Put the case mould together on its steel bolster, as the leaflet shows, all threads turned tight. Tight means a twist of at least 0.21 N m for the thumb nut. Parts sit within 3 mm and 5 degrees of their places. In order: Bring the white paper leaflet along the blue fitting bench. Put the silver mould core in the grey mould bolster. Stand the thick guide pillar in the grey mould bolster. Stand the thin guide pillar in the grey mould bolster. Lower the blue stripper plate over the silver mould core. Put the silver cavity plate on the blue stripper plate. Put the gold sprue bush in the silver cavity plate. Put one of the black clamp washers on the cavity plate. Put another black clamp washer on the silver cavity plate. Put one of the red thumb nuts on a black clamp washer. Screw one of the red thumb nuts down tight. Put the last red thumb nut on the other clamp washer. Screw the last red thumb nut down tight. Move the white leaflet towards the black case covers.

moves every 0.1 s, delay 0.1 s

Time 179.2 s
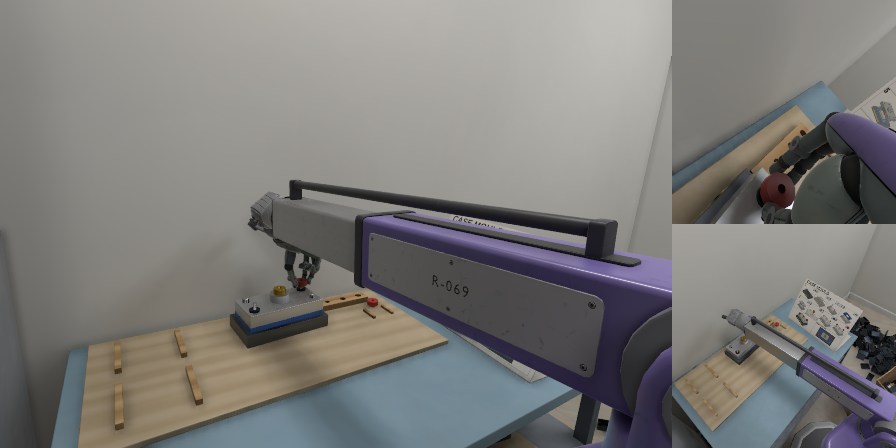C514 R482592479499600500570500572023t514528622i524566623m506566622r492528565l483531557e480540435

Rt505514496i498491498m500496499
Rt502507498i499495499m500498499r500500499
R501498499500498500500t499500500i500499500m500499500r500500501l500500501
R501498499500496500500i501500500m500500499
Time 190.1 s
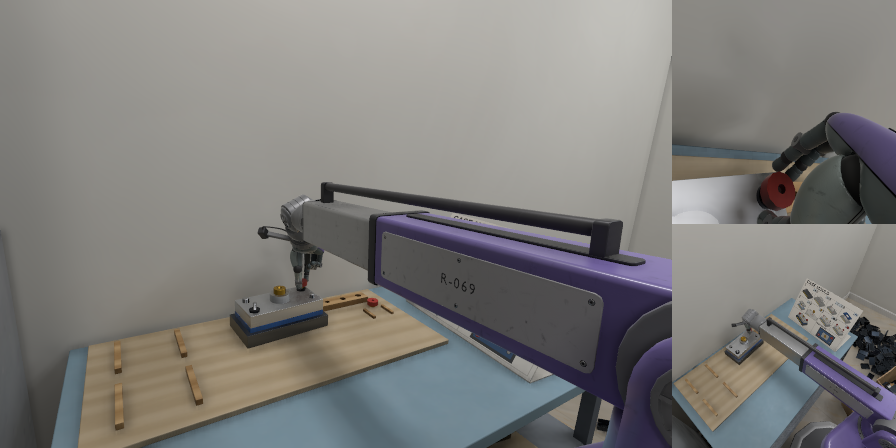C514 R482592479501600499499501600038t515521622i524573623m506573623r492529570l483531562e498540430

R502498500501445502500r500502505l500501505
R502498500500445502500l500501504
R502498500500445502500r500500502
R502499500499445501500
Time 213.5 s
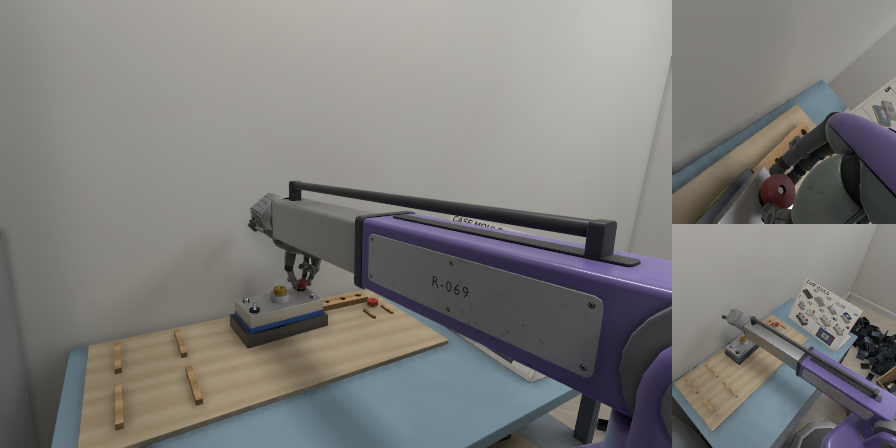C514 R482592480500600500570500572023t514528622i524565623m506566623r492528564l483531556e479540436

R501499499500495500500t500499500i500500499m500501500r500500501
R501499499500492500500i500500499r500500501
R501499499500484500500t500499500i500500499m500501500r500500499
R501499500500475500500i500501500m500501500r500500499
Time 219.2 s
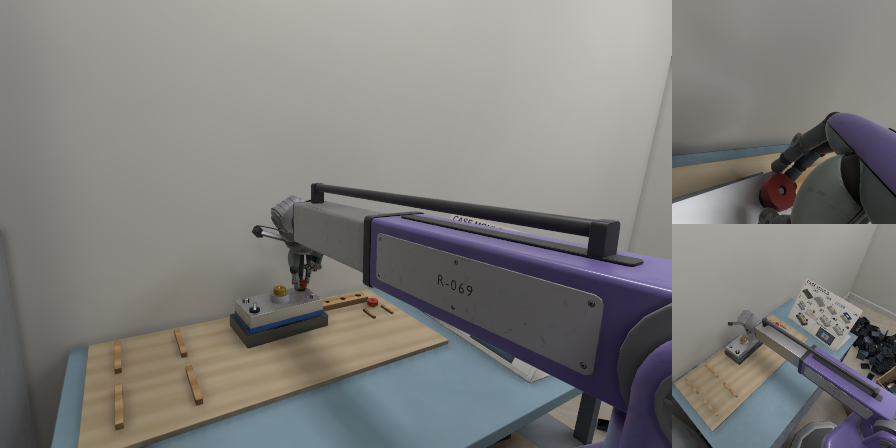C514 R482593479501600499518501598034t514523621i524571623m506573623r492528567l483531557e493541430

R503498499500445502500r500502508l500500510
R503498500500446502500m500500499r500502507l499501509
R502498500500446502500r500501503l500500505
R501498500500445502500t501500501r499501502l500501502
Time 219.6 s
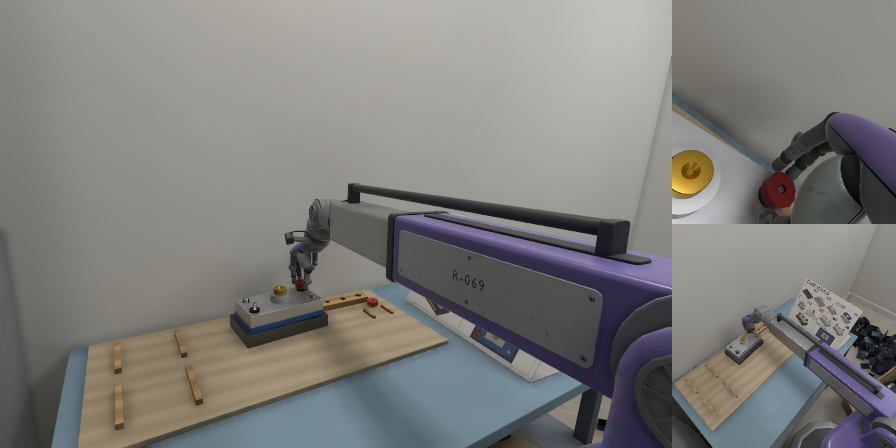C514 R482593479502600499444501583036t514522621i524573623m506574623r492530576l483531566e510540436

R501498500500445502500l500501502
R501498500499445501500l500501502
R502499500499445501500l500501502
R502498500499449501500
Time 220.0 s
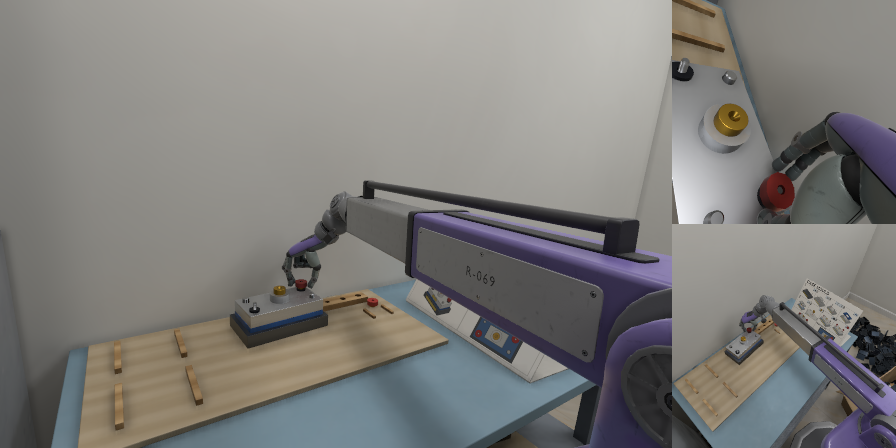C514 R482593479501600501402501518036t515522622i524573623m506574623r491531578l482532569e517541454

R501498500499468501500
R501498499499487501500l500500501
R501499499499497500500
hold
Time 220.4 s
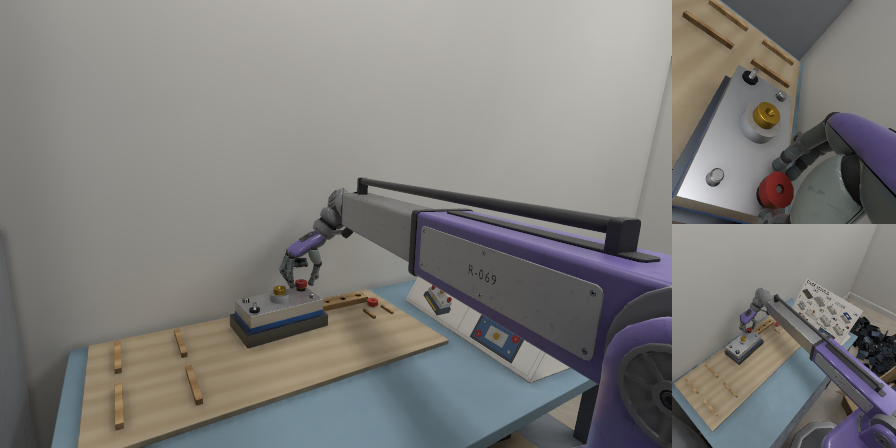C514 R482593479500600501405500470036t515522622i524573623m506574623r491532578l482532570e515541467

hold
R501498499
hold
R501498498
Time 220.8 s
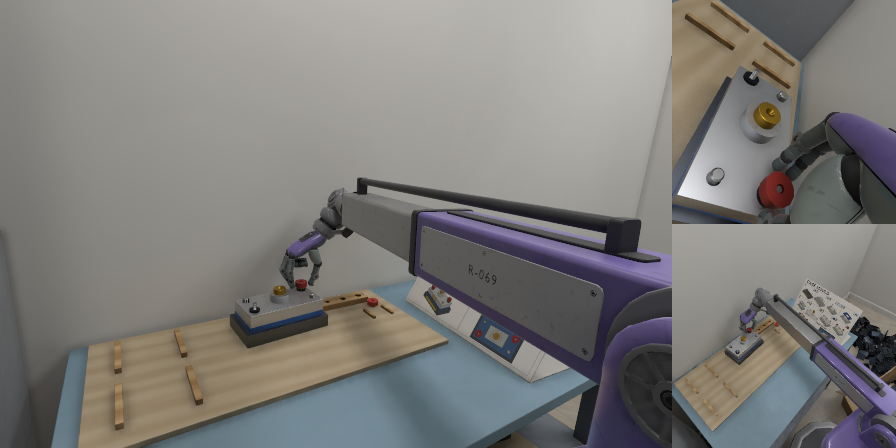C514 R482592479500600500405500469036t515522622i524573623m506574623r491532578l482532570e515541467

hold
hold
hold
R501499500500502500500t500504500i500497500m500497500
R501499500500503500500t500506500i500495500m500496500
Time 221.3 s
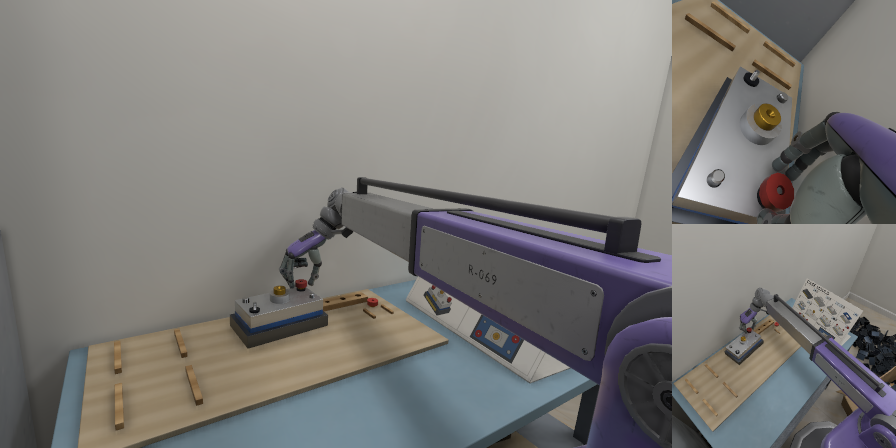C514 R482592479500600500405500470036t515522622i524573623m506573623r491532578l482532570e515541467

R501498499500503500500m500496500
R501498499500503500500t500500499i500495500m500496500
R501499499500504500500t500500499i500495500m500496500
R501499499500505500500i500495500m500496500
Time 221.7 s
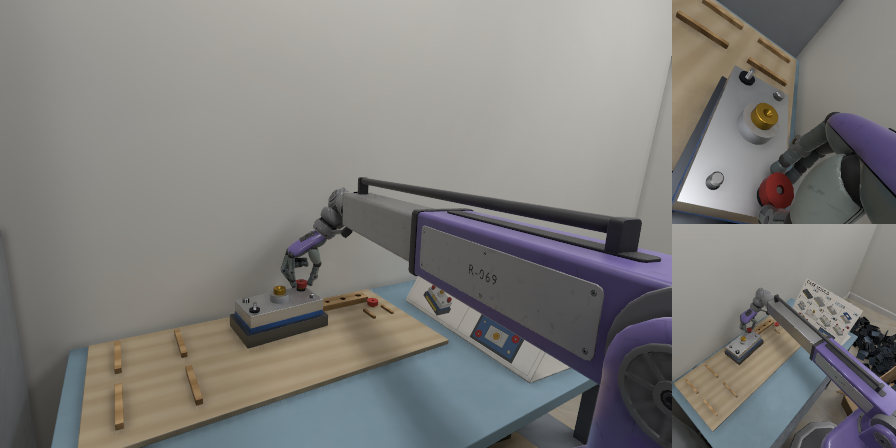C514 R482592479500600500403500474028t515525622i524567623m506568623r491532578l482532570e516540466

R501499499500508500500i499500500m500496500
R501499500500513500500t500506499i499497499m500498499
R501499499500525500500t502516495i498492498m500494497r501499496l501500498
R502499499501536500500t503525491i498486496m499489495l502499496
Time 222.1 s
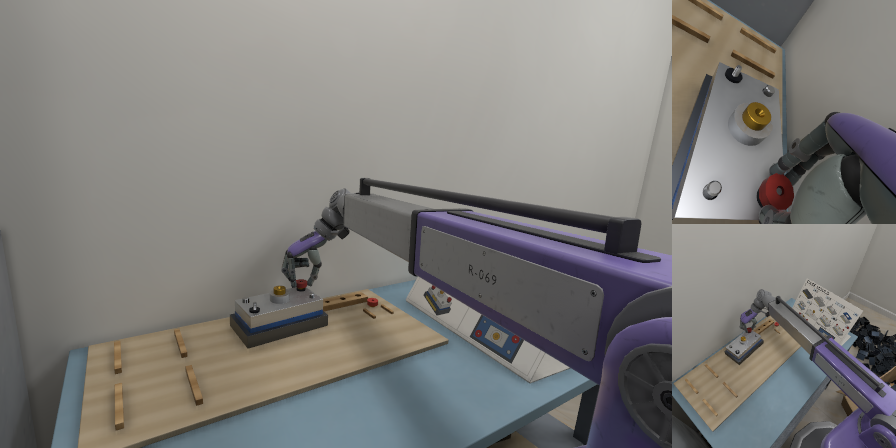C514 R482592479501600499400500490025t515526622i524565623m506567623r491532578l482532570e516540463

R501499499501542501500t503527490i498485496m499487495r500499496
R501498499501543501500t504528488i498484495m499486494r500499496l502499496
R501498500501542500500m500486494r500499496l501499496
R501498500501542500500t504529488i497483495m500485494r500499496
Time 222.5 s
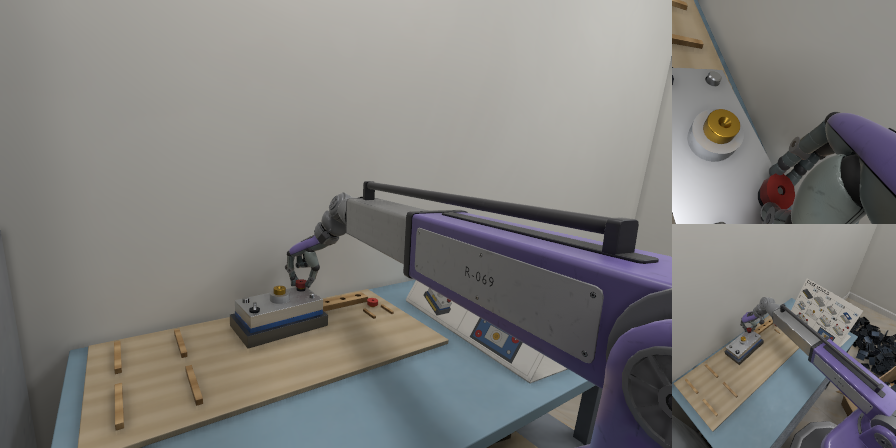C514 R482593479500600499412500548022t515528621i524564623m506566622r492530574l483531565e517541448

R501498499501543500500r500499496l501500496
R501498499501542500500i497484496r500499496
R502499499500543500500
R502499499500543499500t507529487m499484493r500499496l500500497
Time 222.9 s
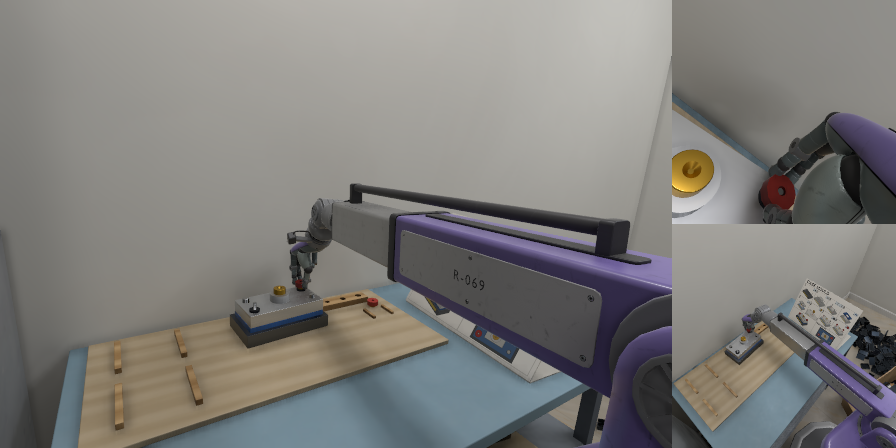C514 R482592479499600500455500589022t512528621i524563623m507567623r492529569l484531560e510540434

R502499499500543499500
R502499499500543499500t509529488m498482493r500500496
R502499499500543499500
R502499499500543499500
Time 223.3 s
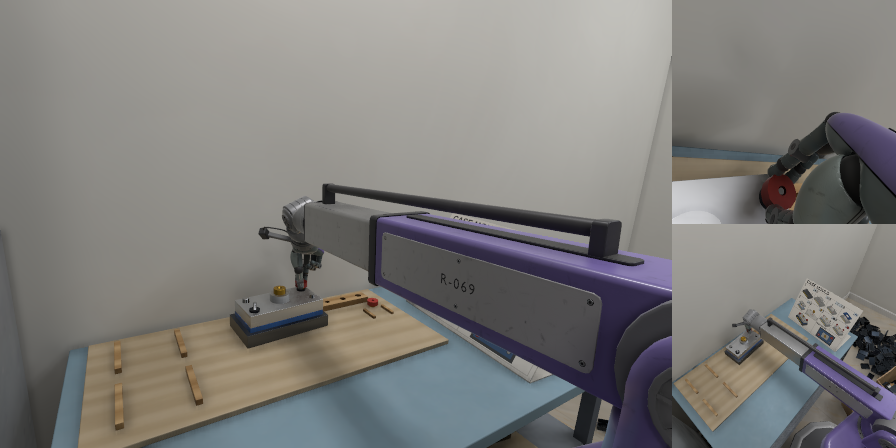C514 R482593479499600500515501599021t510529621i525563623m506567623r492528566l483531557e496540430

R502499499500543499500t513528488r500500497
R503498499500541499500
R503498499500527499500t517528488i495485495
R501498499500494500500
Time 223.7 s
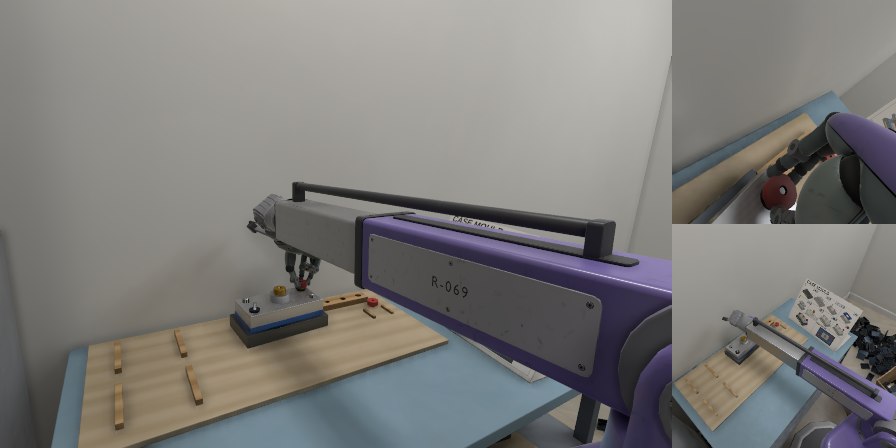C514 R481593480500600501566499575019t506530620i526562623m505567623r492528565l483531557e481541434

Rt520528487i495485495m500482492
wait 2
Rt519529487i495483494m501483492
Rt514522492i496487497m501487495
Rt505508498i498496499m500495498r500500499
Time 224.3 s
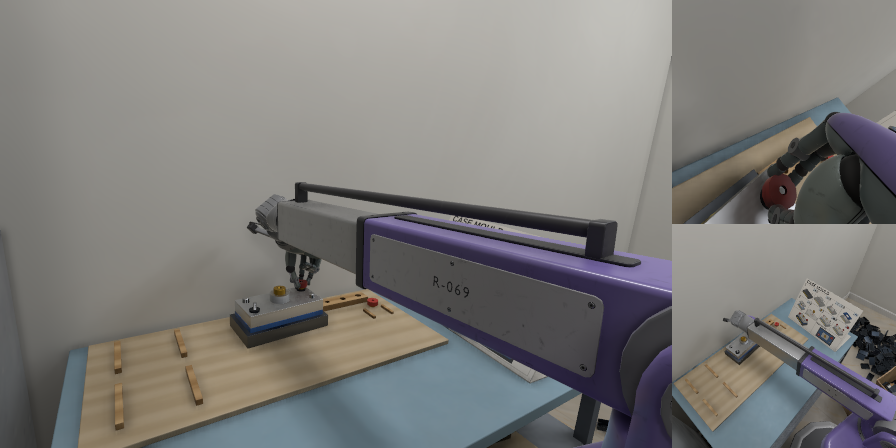C514 R481593480500600501557499582020t509530621i526563623m504566623r492528565l483531557e483541433

Rt499500500i501500500m499500500r500500501l500500501
R502498499t500499500i500501500m499500500r499500500l500500499
Rm500501500r500500499l501500500
R502498499t502499500i500502500r500500499l501500500
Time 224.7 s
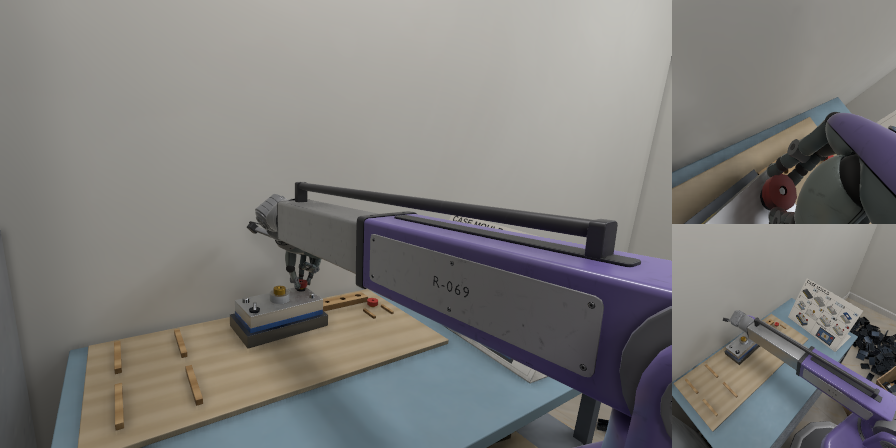C514 R481592480500600501558500582024t507528621i526564623m504568623r492528565l483530557e483541433

Rt501497500i500503500m500503500
Rt503493500i500511500m501506500r500500503l500500505
Rt505492501i498513499m501508500
Rt505495501i498507500m502505500r499502508l499501510
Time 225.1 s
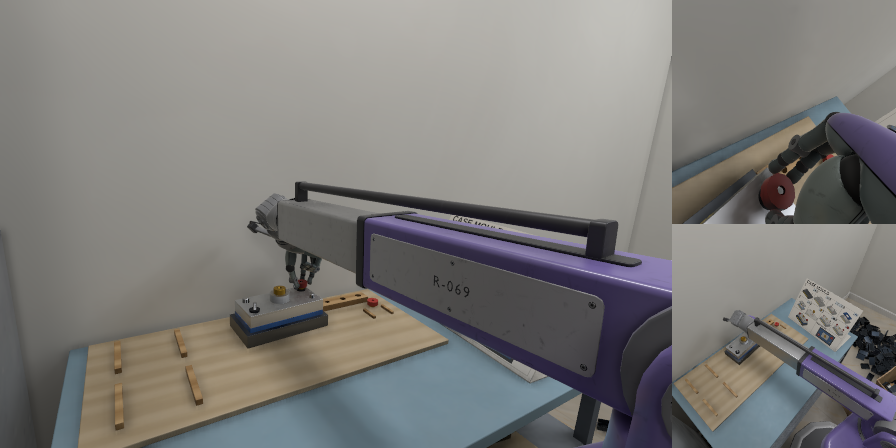C514 R482592479500600501558500581034t509523621i526572623m504573623r492528567l483530558e483540433

R501499500t504498501i498501500m501501500r499502507l499501506
R501499500m501499500r499501505
Rr500501503l500501502
Rr500501503l500501502
R501499499t501500500r500501503l500501505
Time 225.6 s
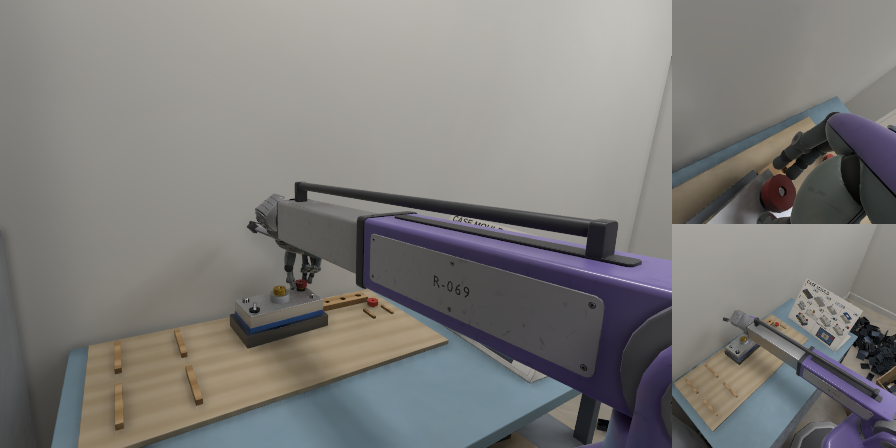C514 R481592480500600501558500581041t514520622i524575623m506575623r491530575l482531566e482541433

hold
R503493500t501499500i500501500m500501500
R505482501
R517479504500498500500
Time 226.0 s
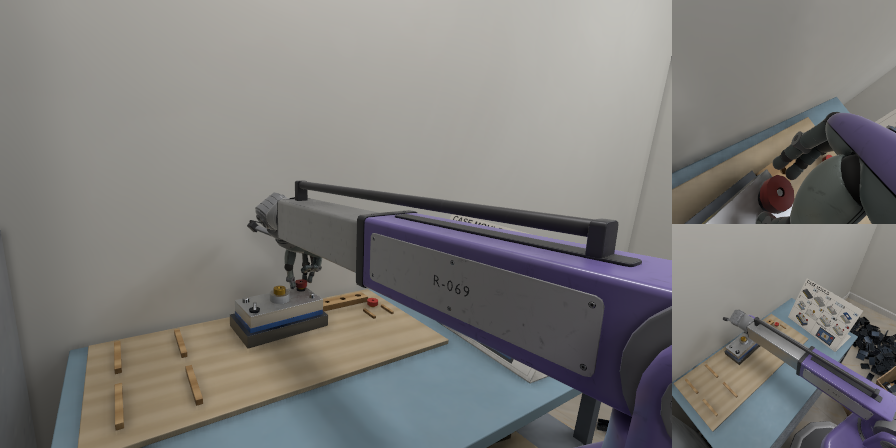C514 R482591480500600501558500581042t515519622i524576623m506576623r491531578l482532570e482540433

R536484509500496500500
R550492513500495500500
R555496515500494500500
R556498516500494500500
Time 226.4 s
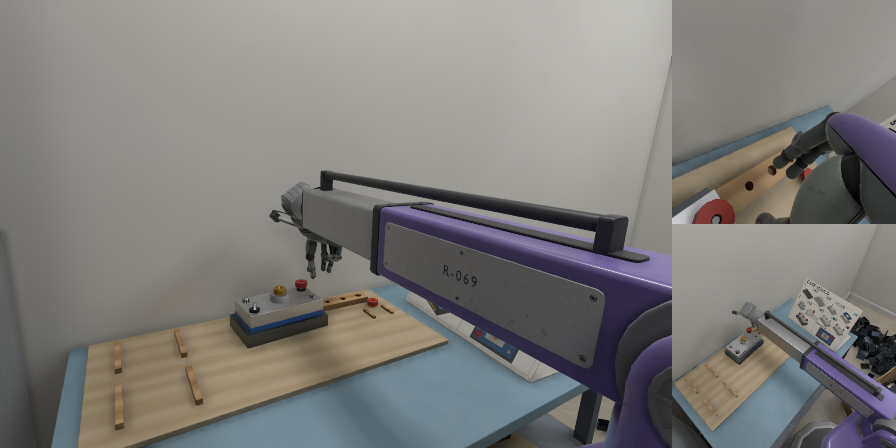C514 R497586484500600500553500585043t515519622i524576623m506576623r491531578l482532570e495535436

R555498515500494500500
R555499515500494500500
R555499515500495500500
R548508513500496500500
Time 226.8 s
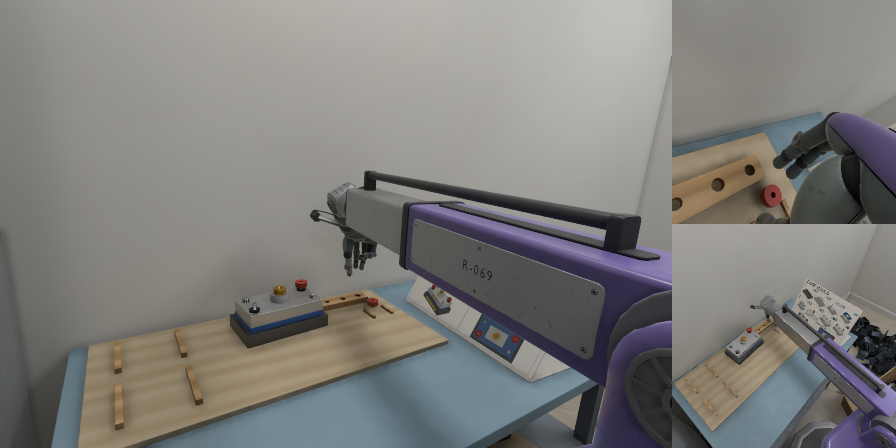C514 R520585491499600500545501589043t515519622i524576623m506576623r491531578l482532570e516534440

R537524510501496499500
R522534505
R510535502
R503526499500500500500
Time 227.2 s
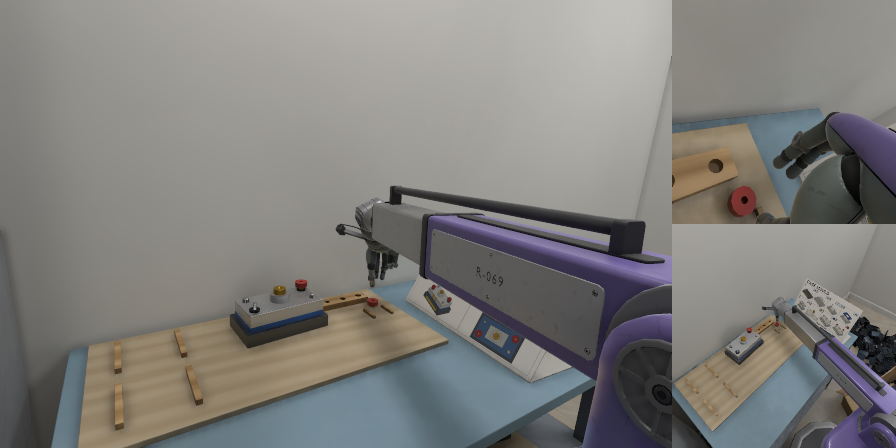C514 R533596495500600500541500591043t515519622i524576623m506576623r491531578l482532570e531542444

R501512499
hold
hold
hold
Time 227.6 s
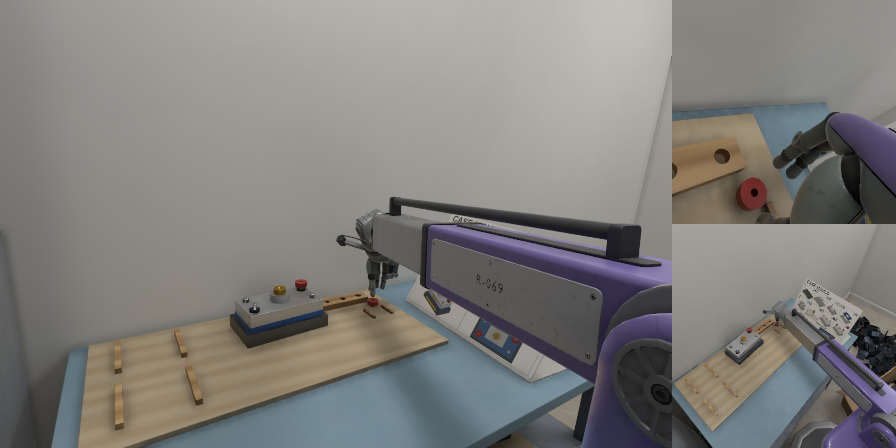C514 R533601495500600500541500591043t515519622i524576623m506576623r491531578l482532570e531548444

hold
hold
R500490499
R501483501500501500500
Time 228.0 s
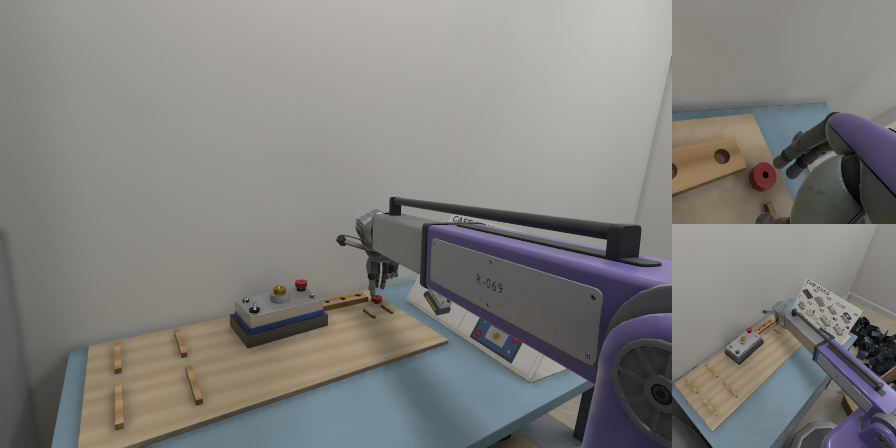C514 R533601495500600500541500591043t515519622i524576623m506576623r491531578l482532570e531548444

R507484508500506500500
R512493515500510500500
R509506513500508500500
R504516506
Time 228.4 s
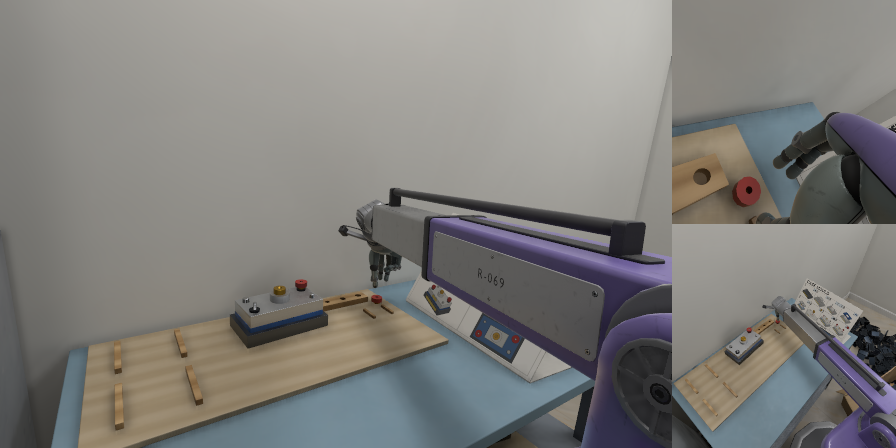C514 R536596499500600500549500587043t515519622i524576623m506576623r491531578l482532570e532544448

R501513500
hold
hold
R501499499
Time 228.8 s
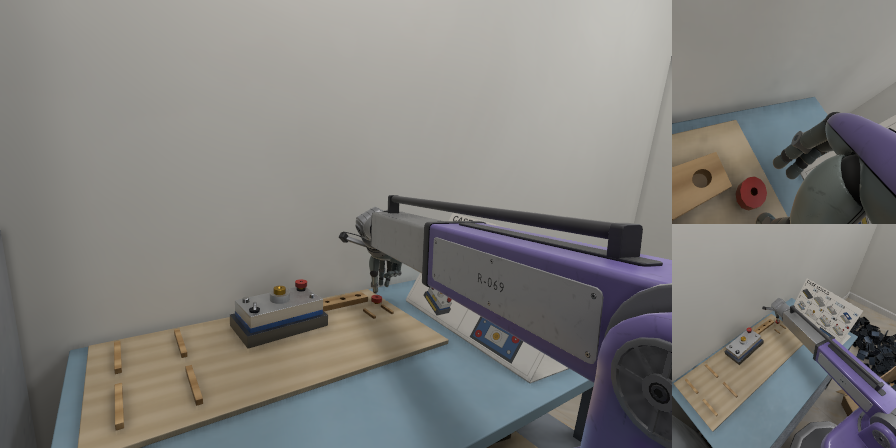C514 R536601500500600500551500586043t515519622i524576623m506576623r491531578l482532570e531548450

hold
R500504501
R498511504
R497517505
R498518504
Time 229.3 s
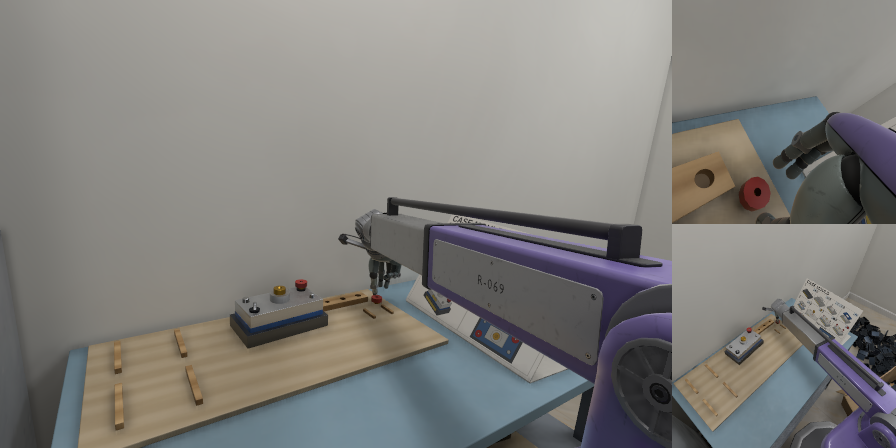C514 R536603501500600500551500586043t515519622i524576623m506576623r491531578l482532570e531550451

R499515502
R500510500
R501506499
hold
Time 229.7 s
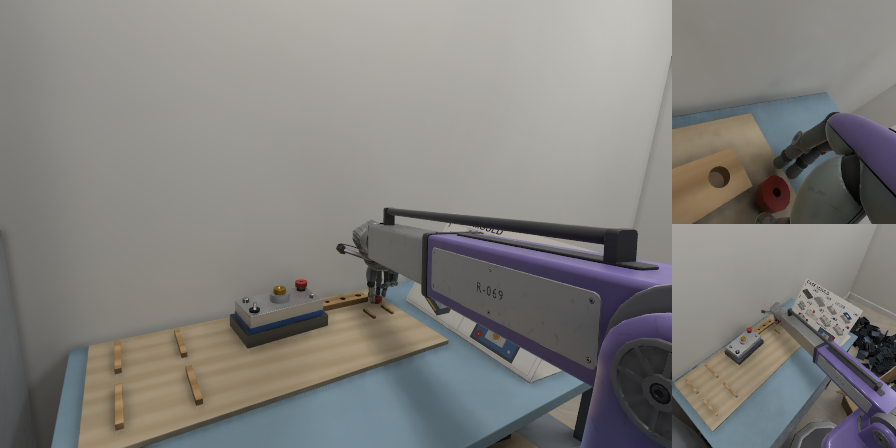C514 R535610502500600500550500586043t515519622i524576623m506576623r491531578l482532570e530556452

R501500499
hold
hold
Rt500504500i500494500m500496500
R501498499t500506500i500492500m500494500
